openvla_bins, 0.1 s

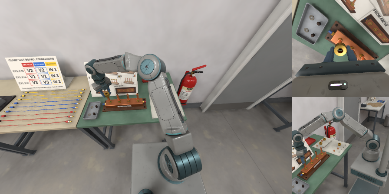R -290 -22 716, 1 65 76, 68 -56 47, 38. Base. Head -2 50. Camera 678, 0 -65 -76

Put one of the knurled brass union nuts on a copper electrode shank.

128 132 132 128 128 128 3 128 128 128 128 128
